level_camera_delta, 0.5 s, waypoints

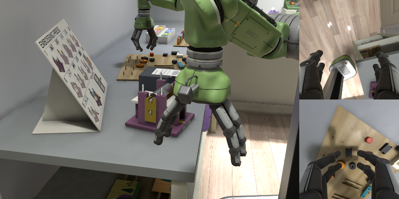R -24 361 1617, 1 100 -1, 88 0 48, 40, tips 18 -28 146, 18 28 146, -18 28 146, -18 -28 146. L 91 301 545, 0 100 0, -87 0 49, 126, tips 18 74 147, 18 -74 147, -18 -74 147, -18 74 147. Base. Camera 1229, 0 36 93, 100 0 0

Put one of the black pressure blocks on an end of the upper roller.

R499500498500500500500t500500500i500500500m500501500r500501500 L500500500500500500500 B500500500
